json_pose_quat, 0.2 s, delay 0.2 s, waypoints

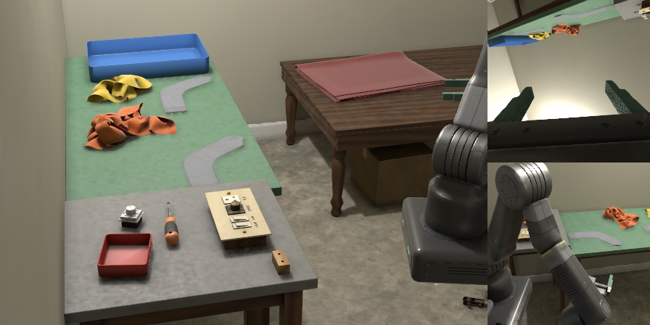R 30 -415 222, 97 -21 -11, 22 97 6, 110. Base. Camera 418 1505 960, 8 -89 -45, -100 -9 -1
{"arm": {"position": [0.030, -0.415, 0.222], "rotation": [0.666, 0.100, 0.737, -0.053], "gripper": 0.110}, "base": [0.000, 0.000, 0.000]}

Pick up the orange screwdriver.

{"arm": {"position": [0.028, -0.415, 0.222]}, "base": [0.007, 0.003, 0.025]}
